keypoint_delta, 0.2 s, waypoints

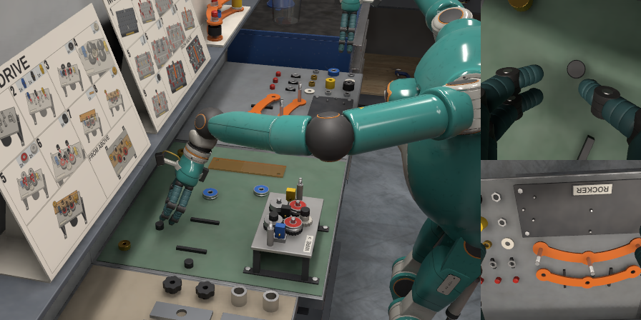R 313 666 1793, 0 100 0, -22 0 -98, 126, tips 0 -75 146, 12 74 147, -12 74 147. L -165 868 1210, -43 88 -19, -13 15 98, 30, tips 0 24 145, 12 -23 146, -12 -23 147. Base. Camera 919, 0 52 86, 100 0 0

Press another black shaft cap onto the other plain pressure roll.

R500500500500500500500500500 L478508505501501509499500500t500500500i500500500m500500500 B500500500
